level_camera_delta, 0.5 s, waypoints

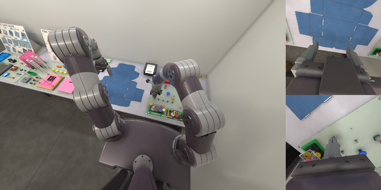R 100 707 391, 0 100 -1, 56 0 83, 2. L -288 541 494, 0 100 0, 97 0 -24, 94. Base. Camera 753, 0 87 50, 100 0 0

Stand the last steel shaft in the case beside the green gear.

R523436480500500500499 L500500500500500500500 B500500500
